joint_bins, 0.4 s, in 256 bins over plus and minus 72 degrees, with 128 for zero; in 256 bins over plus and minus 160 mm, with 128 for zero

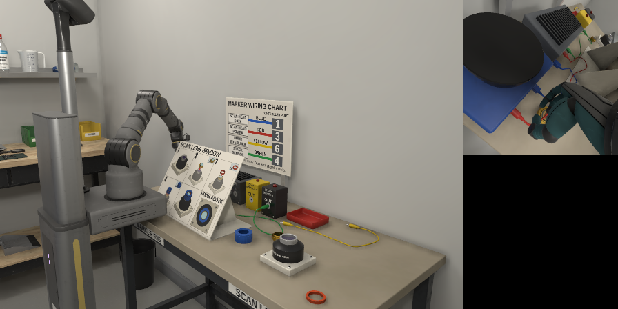R joints -31 43 5 80 -16 67 135, 466 249 83, 1 38 -92, -4 -92 -38, 9, tips 14 24 90, 15 55 91, 5 36 62. Torso joints 595. Base. Camera -484 -1226 531, 64 74 -21, 76 -65 0

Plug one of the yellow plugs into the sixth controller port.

137 110 119 158 119 114 122 30 128 128 128 128 128 128 128 128 128 128 128 128 128
